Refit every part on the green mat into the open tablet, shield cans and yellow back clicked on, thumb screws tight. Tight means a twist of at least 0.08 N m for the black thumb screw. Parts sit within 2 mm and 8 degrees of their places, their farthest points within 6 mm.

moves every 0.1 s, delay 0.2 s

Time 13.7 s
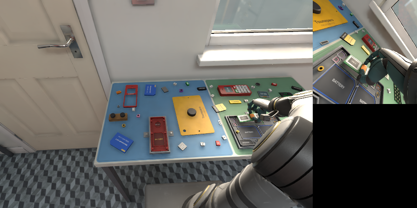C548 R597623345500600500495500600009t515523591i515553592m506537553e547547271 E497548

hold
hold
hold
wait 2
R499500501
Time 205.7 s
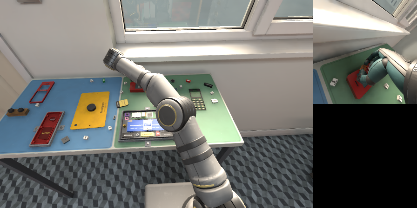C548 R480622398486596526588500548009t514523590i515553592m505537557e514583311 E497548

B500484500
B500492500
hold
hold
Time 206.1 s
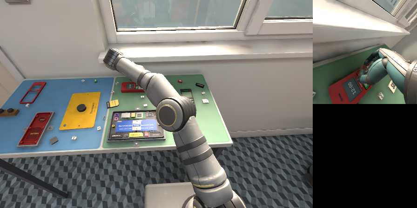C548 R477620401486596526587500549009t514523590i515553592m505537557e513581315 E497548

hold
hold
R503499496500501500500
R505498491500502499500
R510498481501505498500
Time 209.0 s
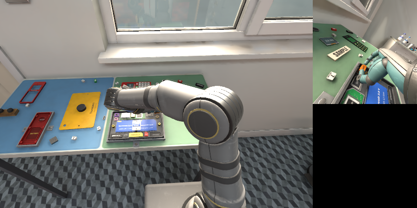C548 R501626353517594530598481504009t515523591i515553592m505537557e526555294 E497548

R500503501
hold
R499501502
R498500502
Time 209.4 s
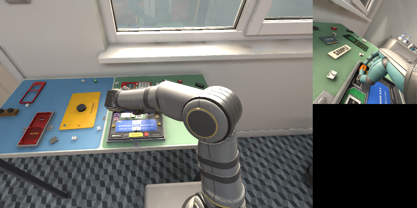C548 R501627353517594530598481504009t515523591i515553592m505537557e526556295 E497548

hold
hold
hold
hold
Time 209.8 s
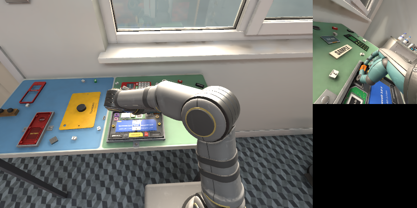C548 R500628353517594530598481504009t515523591i515553592m505537557e526556295 E497548

R501500500
hold
hold
R501499500t500501499
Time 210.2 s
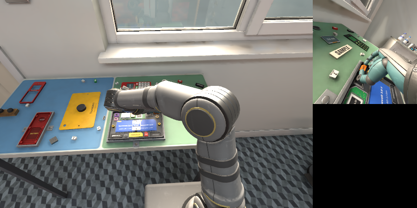C548 R500628353517594530598481505009t515523591i515553592m505537557e526556295 E497548

R501498500t500501500i500499500
Rt500499500i500501500
R501497500t500498500i500502500
R501495500t500497500i500503500
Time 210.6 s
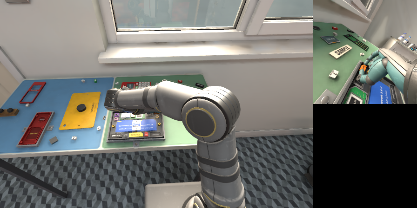C548 R501627353517594530598481505009t515523591i515553592m505537557e526556295 E497548

R501491501500499500500t499493500i499508500m500500503
R505484506499493500500t498489500i498512500m500500504
R511479513498486501500t498487503i498515502m500500504
R520479523497475501500t499491502m500500503
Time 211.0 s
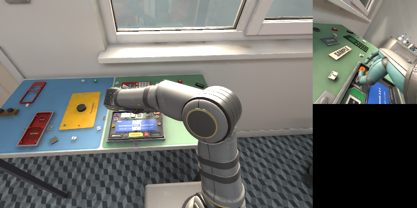C548 R501626353517594530598481505018t514518591i514559592m505536558e526556294 E497548

R527483531496465502500i500505501
R533488537495457501500t500499500
R537492540494453500500
R539496541493451499500
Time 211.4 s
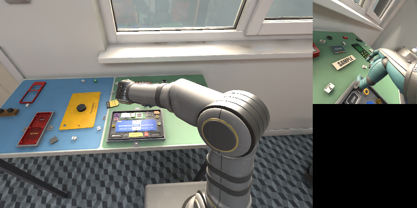C548 R507620361506595530592483535034t513507593i513571594m505536562e531551286 E497548

R539498540493450499500
R537499536494453498500
R535498533496457498500
R534498530497460498500
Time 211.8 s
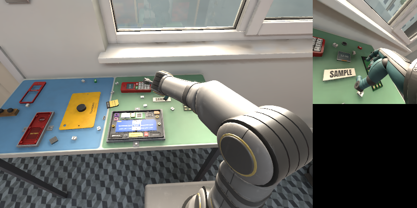C548 R518619374492598520559489580034t513507593i513571594m505536562e535547275 E497548

R533498528498462497500e528506520
R532499527499462496500
R533499526498459496500
R535498526498455495500
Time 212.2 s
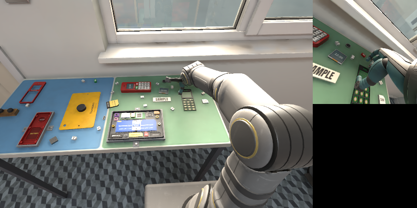C548 R529619383488599510517492598034t513507593i513571594m505536562e541548278 E497548

R538497526499451495500
R539497525500450494500
R539501523501450494500
R537504521501452494500
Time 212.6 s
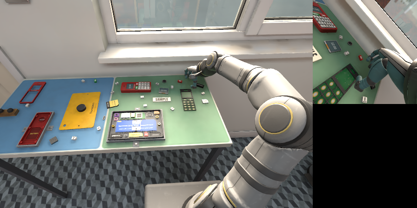C548 R540618392491600502466495594034t513507593i513571594m505536562e560556289 E497548

R533510518501457494500
R528514514501464495500
R519517509501475496500
R511516505501485498500
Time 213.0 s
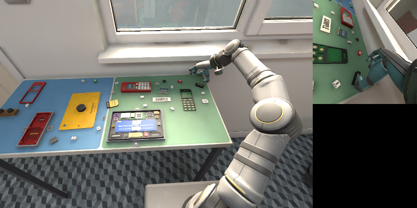C548 R551619398496600500426498567034t513507593i513571594m505536562e572575304 E497548

R505511502
R502506501
R501502500
hold
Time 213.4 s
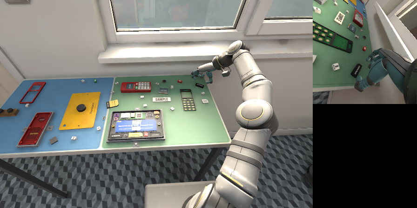C548 R556624400499600500412499548034t513507593i513571594m505536562e570586313 E497548

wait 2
R500501500
R500503499
R499504499500501499500
R499505498
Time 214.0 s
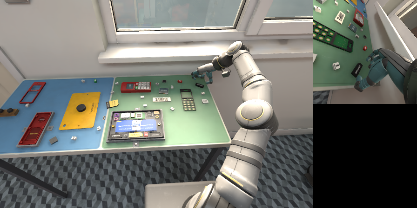C548 R556625400500600500412499548034t513507593i513571594m505536562e570586313 E497548

R499505498
R499506498499501500500
R499506499
R499506499
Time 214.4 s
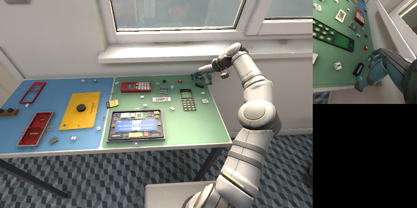C548 R556626400500600500413500548034t513507593i513571594m505536562e571585312 E497548

R500506500
R500506500
R501505500
R500505500
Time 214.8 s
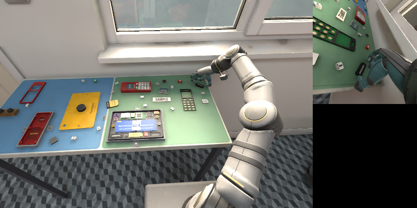C548 R556629399500600499413501549034t513507593i513571594m505536562e571585312 E497548

hold
R500502500
hold
hold
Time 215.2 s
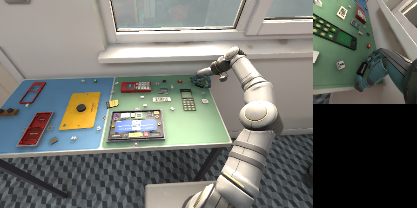C548 R556630399500600500413500549034t513507593i513571594m505536562e572585312 E497548

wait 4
R499500499
hold
hold
hold
Ri500499499
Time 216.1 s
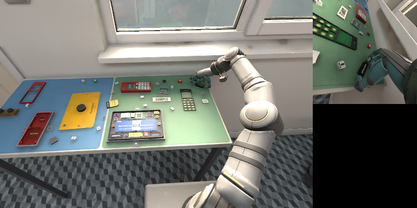C548 R556631399500600499413501549034t513507593i513571594m505536562e572585311 E497548

Rt500506498i500495498
hold
hold
Ri501496499
Rt501505499i501495499
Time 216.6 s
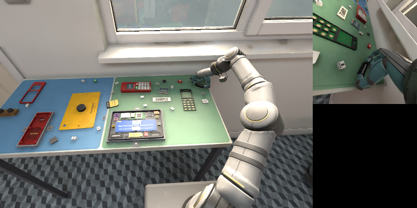C548 R556631399500600499413501549028t513511592i513567592m505536562e572585311 E497548

Ri501495500
Rt500501500i500499500
Rt500503499i500496499m500500498
Rm500500497
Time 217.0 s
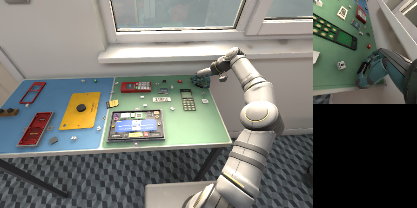C548 R556630399500600500413500549024t513514591i514565592m505536562e572585311 E497548

Rt500505499i500495499
Rm500500497
Ri501495499
Rm500500497
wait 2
R500496500m500500498
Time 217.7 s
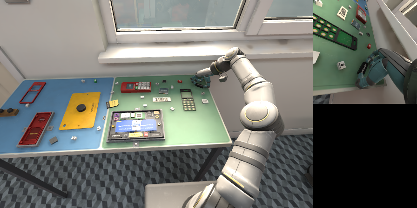C548 R556630399500600500413500549025t513513591i513564591m505536558e572585311 E497548

R499490500500501500500
R496480497500506500500
R490472493501514501500m500501498
R482470487501526501500
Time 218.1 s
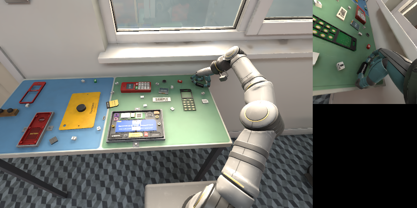C548 R555629399500600500413500550025t513513591i514564592m505537555e572585311 E497548

R473475482501536501500e495445452
R467483476501544501500
R463491472502548501500
R460497468502549501500
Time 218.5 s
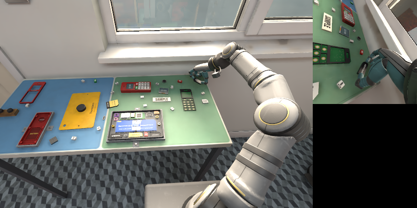C548 R549620395500600501432499574025t513513591i514564592m505538553e572572302 E497548

R460500465502550501500
R460501463502549501500
R461499460502548501500
R460497456503548501500
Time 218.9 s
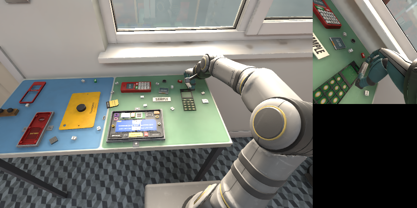C548 R536619385500600502482498598025t513513591i514564592m505538553e554552285 E497548

R460497452503549500500
R459497448503550499500
R460498444503551498500
R461499439503551498500
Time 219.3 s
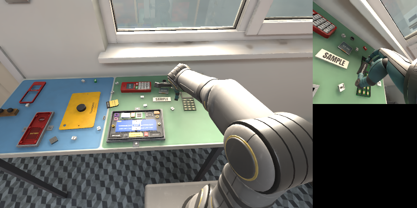C548 R522618369502600504537496593025t513513591i514564592m505538553e537547272 E497548

R462499435502552498500
R465501433501551498500
R468503433500549498500
R474508441499542498500
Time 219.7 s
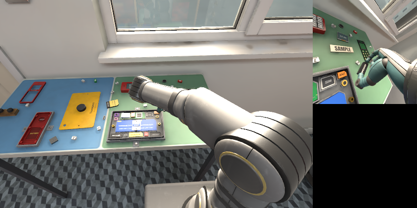C548 R509618349506600506582492557025t513513591i514564592m505538553e533547271 E497548

R480512451498535498500
R487515467498524498500
R493515481498514499500
R497511491
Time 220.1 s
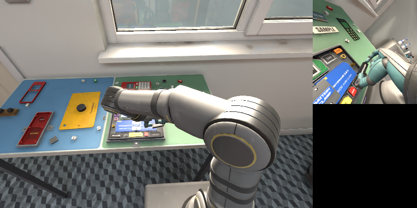C548 R501621330510599503599490514025t513513591i514564592m505538553e532549280 E497548

hold
R500502499
hold
hold
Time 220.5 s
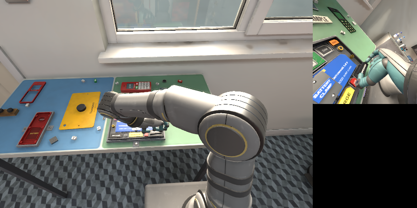C548 R500624327511599501599489506025t513513591i514564592m505538553e530550285 E497548

R501502500499501501500
R501504501499502501500
R501506501
R501506501
R501505500
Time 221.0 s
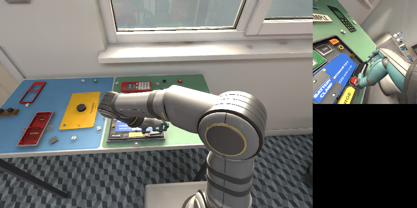C548 R499625327510599500599490505025t513513591i514564592m505538553e530551285 E497548

R501505500
R500504500
hold
R499501502
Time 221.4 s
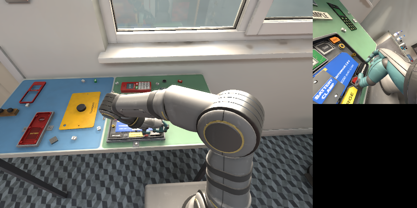C548 R500627327510599500599490504025t513513591i514564592m505538553e530551286 E497548

hold
R499500503
R499500502
R499500502
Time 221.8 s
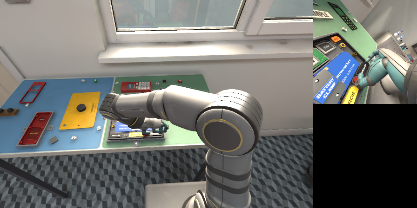C548 R499628327510600500599490504025t513514591i514565592m505538553e530551287 E497548

hold
hold
R501501500
hold
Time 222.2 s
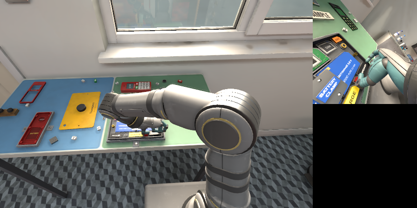C548 R499627327510600500599490504025t512514591i514565592m505538553e530552288 E497548

hold
hold
hold
R501500500t501502500i500497499
R501499500t500500501i500499500
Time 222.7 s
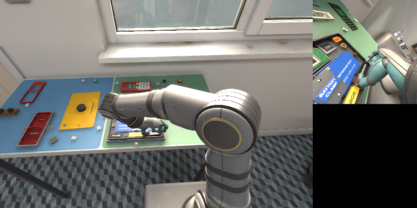C548 R499628327510600500599490504025t513514590i514565592m505538553e530551287 E497548

R501498500t500499500i500501500
R501497500t499498500i500502500
R501495500t499497500i500503500
R502492501i500503500m500499504
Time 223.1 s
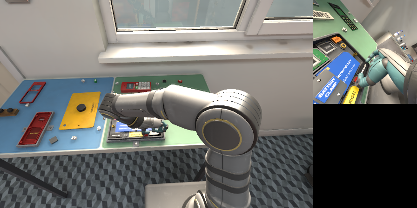C548 R499627327510600500599490504025t513513591i514565592m505538553e530551287 E497548

R509488506t500499500m500499506
R518485513500500501500t501499500m500499507
R531486523m500500505
R543489532500500502500i499500500m500500503
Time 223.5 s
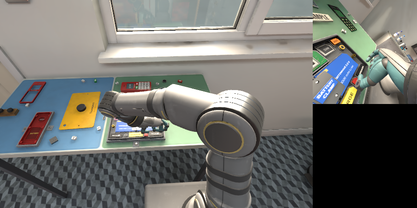C548 R500625328510599500599490504029t512511591i514568592m505536556e530551286 E497548

R552493539500499503500m500500502
R558496542500499503500
R560498543500499503500
R561499544500499502500
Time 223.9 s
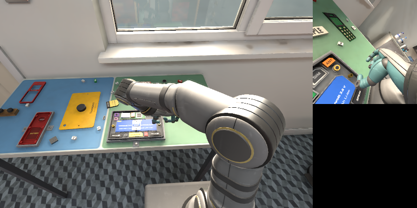C548 R512621337508600500600492504029t513510591i513568592m505536561e533549281 E497548

R562500545500499502500
R562500545501499503500
R560501544501499503500e520507519
R557502541
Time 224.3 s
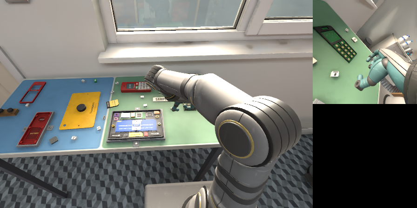C548 R531621351504600499600496505029t513510591i513568592m505536562e537549282 E497548

R550505536501499502500
R540507529
R527509520
R515510511
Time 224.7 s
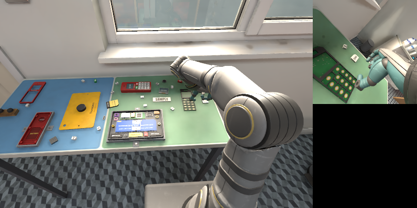C548 R550621365501600499600499506029t513510591i513568592m505536562e544552289 E497548

R506508505500500500500
R502504502
hold
hold
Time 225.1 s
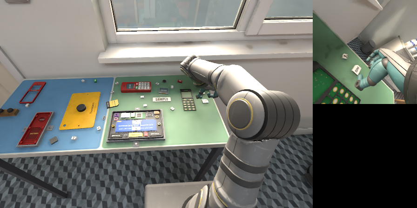C548 R557624370500600500600500506029t513510591i513568592m505536562e546554293 E497548

hold
R500501500t501506500i501495500
R500503501
R499505502500500501500t500503499i500499499
R499507502t500506499i501494498m500500499
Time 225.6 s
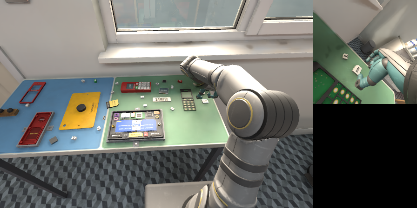C548 R558625371500600500600500506026t513513591i513566592m505536562e547554293 E497548

R499507502t500499500i500498500m500501500
R500507502t500501500i500497500
R500507501500499500500t501508498i502491497m500500498
R500507501t500499500i500501500m500500501
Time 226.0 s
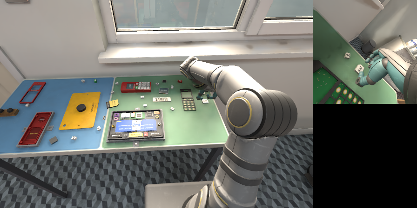C548 R557627371500600500600500506020t513516590i514562591m505537562e547555294 E497548

R500507500t500498500
R500507500
R501505500
hold
